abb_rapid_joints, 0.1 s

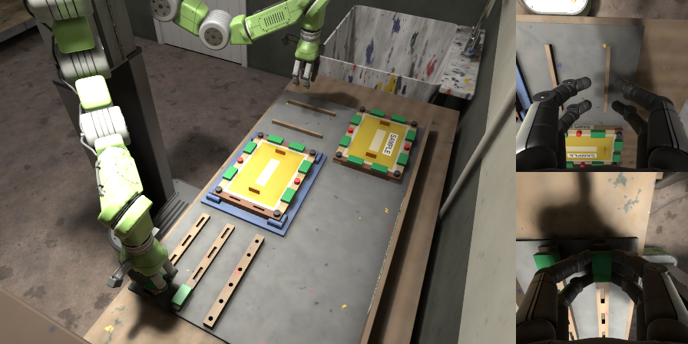R joints 39 -4 41 68 131 132 -87, 410 -463 35, 0 0 -100, -100 0 0, 20, tips 18 -18 146, 18 18 146, -18 18 146, -18 -18 146. L joints 17 -16 65 67 112 157 5, 460 313 130, 0 0 -100, 0 100 0, 30, tips 18 23 146, 18 -23 146, -18 -23 147, -18 23 147. Torso joints 737. Base. Camera 800 -720 813, -31 62 -72, 89 45 0
T_ROB_R: MoveAbsJ [38.8,-4.4,41.4,68.0,131.3,132.4,-87.2], vmax, fine, tool0;
T_ROB_R: g_MoveTo 19.7;
T_ROB_R: Set_thumb [18.2,-18.1,145.6];
T_ROB_R: Set_index [18.4,17.6,145.7];
T_ROB_R: Set_middle [-18.4,17.6,145.7];
T_ROB_R: Set_ring [-18.4,-18.1,145.6];
T_ROB_L: MoveAbsJ [16.9,-15.7,64.9,67.3,111.6,157.3,4.6], vmax, fine, tool0;
T_ROB_L: g_MoveTo 29.7;
T_ROB_L: Set_thumb [18.2,23.2,146.4];
T_ROB_L: Set_index [18.4,-22.5,146.5];
T_ROB_L: Set_middle [-18.4,-22.6,146.5];
T_ROB_L: Set_ring [-18.4,22.7,146.6];
Set_torso [737.3];
Set_base [0.0,0.0,0.0];

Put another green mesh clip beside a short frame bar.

T_ROB_R: MoveAbsJ [38.7,-4.9,43.1,68.0,129.9,134.5,-88.6], vmax, fine, tool0;
T_ROB_R: g_MoveTo 4.9;
T_ROB_R: Set_thumb [18.2,1.6,136.4];
T_ROB_R: Set_index [18.4,-12.1,130.3];
T_ROB_R: Set_middle [-18.4,-12.0,130.4];
T_ROB_R: Set_ring [-18.4,11.7,130.3];
T_ROB_L: g_MoveTo 30.1;
T_ROB_L: Set_thumb [18.2,23.9,146.7];
T_ROB_L: Set_index [18.4,-23.1,146.1];
T_ROB_L: Set_middle [-18.4,-22.2,146.6];
T_ROB_L: Set_ring [-18.4,22.3,146.6];
Set_base [-0.2,0.0,0.0];
